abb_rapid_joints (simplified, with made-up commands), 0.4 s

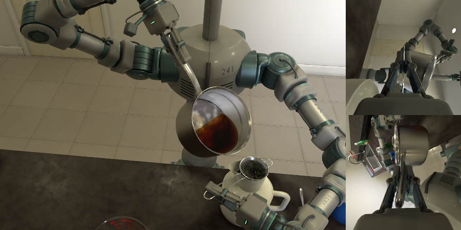R joints 149 49 -76 121 -48 78 123, 259 -72 438, 38 53 -76, -43 -63 -65, 13. L joints 81 33 -77 74 -12 81 4, 486 26 208, -51 -86 1, 1 0 100, 1. Torso joints 337. Base. Camera 930 -23 905, -70 -8 -71, -11 99 0
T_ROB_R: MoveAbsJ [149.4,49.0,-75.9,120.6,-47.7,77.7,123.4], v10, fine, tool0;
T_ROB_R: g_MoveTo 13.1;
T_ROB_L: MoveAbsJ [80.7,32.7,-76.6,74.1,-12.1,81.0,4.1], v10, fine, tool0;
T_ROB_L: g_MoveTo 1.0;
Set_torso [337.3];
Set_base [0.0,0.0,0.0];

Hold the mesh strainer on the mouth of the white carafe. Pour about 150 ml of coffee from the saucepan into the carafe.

T_ROB_R: MoveAbsJ [149.4,50.0,-75.6,121.4,-48.3,76.4,123.7], v10, fine, tool0;
T_ROB_R: g_MoveTo 0.4;
T_ROB_L: MoveAbsJ [80.4,32.7,-76.4,74.0,-12.1,81.2,3.4], v10, fine, tool0;
T_ROB_L: g_MoveTo 0.0;
